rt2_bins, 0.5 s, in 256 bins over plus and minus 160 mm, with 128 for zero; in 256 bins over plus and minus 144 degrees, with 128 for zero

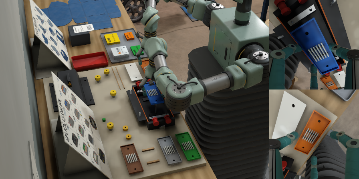R 343 -286 79, 0 0 -100, -100 0 0, 90, tips 0 -53 147, 46 26 147, -46 26 147. L 406 -1 113, 0 0 -100, 100 0 0, 70, tips 0 48 147, 35 -21 146, -35 -21 146. Base. Camera 851 1388 1291, -19 -76 -62, -96 26 -2

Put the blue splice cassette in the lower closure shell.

0 128 128 128 128 128 128 93 128 128 128 128 128 128 128 128 128 129 129 123 128 128 128 156 128 128 128 128 128 128 128 128 128 128 128 128
